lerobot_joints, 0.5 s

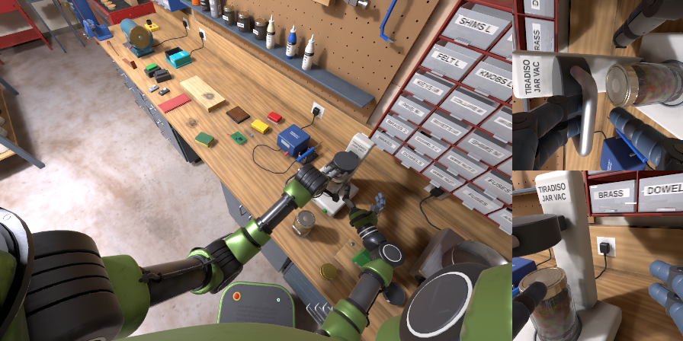R joints 41 -21 108 85 -66 4, 492 -372 217, 95 -27 -14, -27 -96 0, 96, tips 0 -57 145, 12 56 147, -12 56 147. L joints -46 18 92 -1 -85 2, 543 -250 247, 65 -63 -42, -30 29 -91, 19, tips 0 20 147, 12 -17 147, -12 -16 147. Torso joints 826. Camera 103 4 919, 55 4 -84, 8 -100 0
{"right_j1.pos": 41.4, "right_j2.pos": -21.4, "right_j3.pos": 108.3, "right_j4.pos": 84.7, "right_j5.pos": -65.6, "right_j6.pos": 4.4, "right_grip.pos": 76, "right_thumb_x.pos": 0.0, "right_thumb_y.pos": -56.9, "right_thumb_z.pos": 145.0, "right_index_x.pos": 11.5, "right_index_y.pos": 56.0, "right_index_z.pos": 146.6, "right_middle_x.pos": -11.5, "right_middle_y.pos": 56.0, "right_middle_z.pos": 146.6, "left_j1.pos": -46.1, "left_j2.pos": 17.9, "left_j3.pos": 92.4, "left_j4.pos": -0.9, "left_j5.pos": -85.0, "left_j6.pos": 2.1, "left_grip.pos": 15, "left_thumb_x.pos": 0.0, "left_thumb_y.pos": 20.0, "left_thumb_z.pos": 146.5, "left_index_x.pos": 11.5, "left_index_y.pos": -16.6, "left_index_z.pos": 147.1, "left_middle_x.pos": -11.5, "left_middle_y.pos": -16.3, "left_middle_z.pos": 147.2, "t1.pos": 826.1}

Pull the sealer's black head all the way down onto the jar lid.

{"right_j1.pos": 42.3, "right_j2.pos": -21.3, "right_j3.pos": 108.5, "right_j4.pos": 84.6, "right_j5.pos": -66.3, "right_j6.pos": 4.7, "right_grip.pos": 76, "right_thumb_x.pos": 0.0, "right_thumb_y.pos": -57.0, "right_thumb_z.pos": 145.0, "right_index_x.pos": 11.5, "right_index_y.pos": 55.7, "right_index_z.pos": 146.6, "right_middle_x.pos": -11.5, "right_middle_y.pos": 55.8, "right_middle_z.pos": 146.6, "left_j1.pos": -46.1, "left_j2.pos": 17.2, "left_j3.pos": 89.2, "left_j4.pos": -0.9, "left_j5.pos": -81.1, "left_j6.pos": 2.2, "left_grip.pos": 13, "left_thumb_x.pos": 0.0, "left_thumb_y.pos": 18.0, "left_thumb_z.pos": 145.5, "left_index_x.pos": 11.5, "left_index_y.pos": -16.6, "left_index_z.pos": 146.1, "left_middle_x.pos": -11.5, "left_middle_y.pos": -15.8, "left_middle_z.pos": 146.9, "t1.pos": 826.1}
